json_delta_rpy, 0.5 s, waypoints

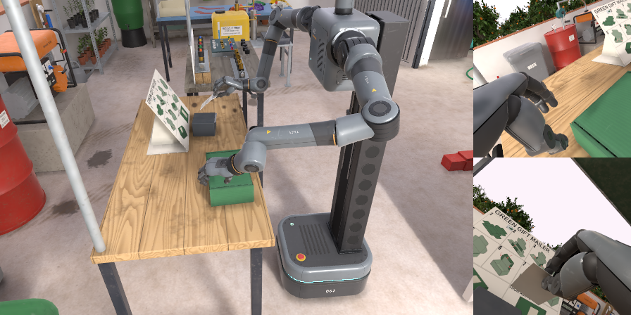R 525 -298 990, 80 -4 -60, 59 -4 80, 0, tips 18 37 124, 24 52 124, 6 51 122, -14 59 121. L 529 351 960, 9 -39 -92, -94 26 -20, 47, tips 17 -15 124, 26 -78 125, 6 -79 125, -15 -78 121. Base. Camera 494 1281 1655, -3 -83 -55, -100 6 -3

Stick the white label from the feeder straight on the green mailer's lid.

{"right": {"position": {"x": -24.2, "y": 186.5, "z": -5.4}, "rotation": {"roll": 0.1, "pitch": 0.7, "yaw": 3.4}, "thumb": {"thumb_x": 0.2, "thumb_y": 2.3, "thumb_z": -0.7}, "index": {"index_x": 0.2, "index_y": -2.0, "index_z": -0.9}, "middle": {"middle_x": 0.0, "middle_y": -1.1, "middle_z": -0.5}, "ring": {"ring_x": -0.3, "ring_y": -0.1, "ring_z": 0.0}}, "left": {"position": {"x": 0.5, "y": 0.8, "z": -0.4}, "thumb": {"thumb_x": 0.1, "thumb_y": 0.4, "thumb_z": 0.1}, "index": {"index_x": 0.1, "index_y": -0.2, "index_z": -0.4}, "middle": {"middle_x": 0.0, "middle_y": 0.3, "middle_z": -0.8}, "ring": {"ring_x": -0.5, "ring_y": -0.1, "ring_z": 0.0}}}
